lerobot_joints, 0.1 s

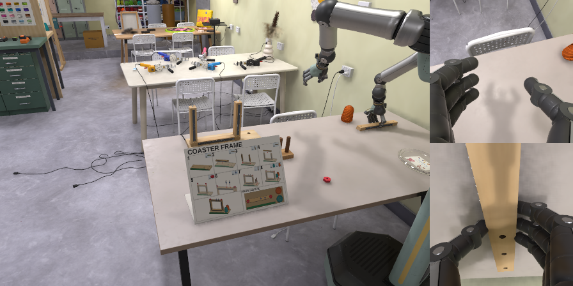R joints 53 43 -100 51 -53 -14 120, 463 -502 770, -8 -26 -96, 95 -30 0, 30, tips 0 -24 144, 23 24 146, 0 24 147, -23 24 146. L joints 100 18 -127 92 -22 -17 -147, 672 -24 1090, 53 -40 -75, -61 -79 -1, 57, tips 0 38 145, 23 -37 147, 0 -37 147, -23 -37 147. Torso joints 927. Base. Camera -326 1380 1594, 71 -51 -49, -58 -81 1
{"right_j1.pos": 52.9, "right_j2.pos": 42.7, "right_j3.pos": -100.2, "right_j4.pos": 51.4, "right_j5.pos": -53.0, "right_j6.pos": -14.4, "right_j7.pos": 119.6, "right_grip.pos": 24, "right_thumb_x.pos": 0.0, "right_thumb_y.pos": -24.2, "right_thumb_z.pos": 144.1, "right_index_x.pos": 23.0, "right_index_y.pos": 24.0, "right_index_z.pos": 146.2, "right_middle_x.pos": 0.0, "right_middle_y.pos": 23.7, "right_middle_z.pos": 146.5, "right_ring_x.pos": -23.0, "right_ring_y.pos": 23.5, "right_ring_z.pos": 146.3, "left_j1.pos": 100.0, "left_j2.pos": 18.0, "left_j3.pos": -126.8, "left_j4.pos": 92.5, "left_j5.pos": -22.0, "left_j6.pos": -17.0, "left_j7.pos": -146.7, "left_grip.pos": 45, "left_thumb_x.pos": 0.0, "left_thumb_y.pos": 38.5, "left_thumb_z.pos": 144.6, "left_index_x.pos": 23.0, "left_index_y.pos": -36.7, "left_index_z.pos": 146.8, "left_middle_x.pos": 0.0, "left_middle_y.pos": -36.5, "left_middle_z.pos": 146.8, "left_ring_x.pos": -23.0, "left_ring_y.pos": -36.8, "left_ring_z.pos": 146.8, "t1.pos": 926.6, "forward.pos": 0.0, "left.pos": 0.0, "turn_left.pos": 0.0}

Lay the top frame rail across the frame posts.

{"right_j1.pos": 55.5, "right_j2.pos": 45.0, "right_j3.pos": -102.2, "right_j4.pos": 56.1, "right_j5.pos": -54.4, "right_j6.pos": -14.5, "right_j7.pos": 122.2, "right_grip.pos": 12, "right_thumb_x.pos": 0.0, "right_thumb_y.pos": -3.2, "right_thumb_z.pos": 136.1, "right_index_x.pos": 23.0, "right_index_y.pos": 11.6, "right_index_z.pos": 142.5, "right_middle_x.pos": 0.0, "right_middle_y.pos": 9.9, "right_middle_z.pos": 142.7, "right_ring_x.pos": -23.0, "right_ring_y.pos": 10.8, "right_ring_z.pos": 142.5, "left_j1.pos": 100.0, "left_j2.pos": 18.0, "left_j3.pos": -126.8, "left_j4.pos": 92.6, "left_j5.pos": -22.0, "left_j6.pos": -17.0, "left_j7.pos": -146.7, "left_grip.pos": 46, "left_thumb_x.pos": 0.0, "left_thumb_y.pos": 39.6, "left_thumb_z.pos": 144.4, "left_index_x.pos": 23.0, "left_index_y.pos": -36.4, "left_index_z.pos": 146.8, "left_middle_x.pos": 0.0, "left_middle_y.pos": -36.9, "left_middle_z.pos": 146.9, "left_ring_x.pos": -23.0, "left_ring_y.pos": -36.6, "left_ring_z.pos": 146.8, "t1.pos": 926.6, "forward.pos": 0.0, "left.pos": 0.0, "turn_left.pos": 0.0}
